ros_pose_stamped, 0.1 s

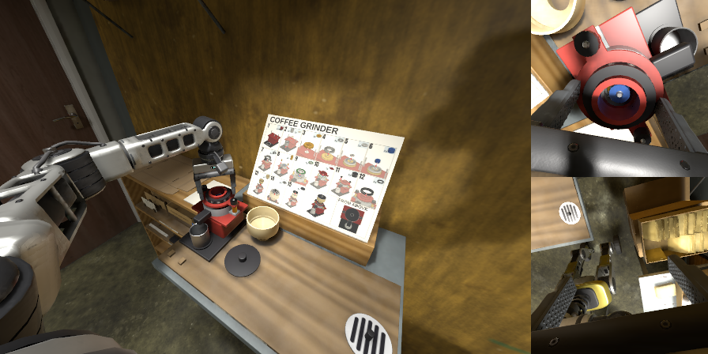R 301 -278 541, 0 0 -100, 0 -100 0, 110. L 475 433 163, 0 0 -100, -74 67 0, 89. Base. Camera 117 45 548, 72 43 -54, 51 -86 0
right_pose: {position: {x: 0.3013, y: -0.2780, z: 0.5412}, orientation: {x: 1.000, y: 0.000, z: 0.000, w: 0.000}}
right_gripper: {position: 0.1100}
left_pose: {position: {x: 0.4749, y: 0.4330, z: 0.1631}, orientation: {x: 0.407, y: -0.914, z: 0.000, w: 0.001}}
left_gripper: {position: 0.0895}
base: {forward: 0.0000, left: 0.0000, turn_left: 0.000}

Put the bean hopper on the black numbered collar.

left_pose: {position: {x: 0.4754, y: 0.4322, z: 0.1711}, orientation: {x: 0.407, y: -0.913, z: 0.001, w: 0.001}}
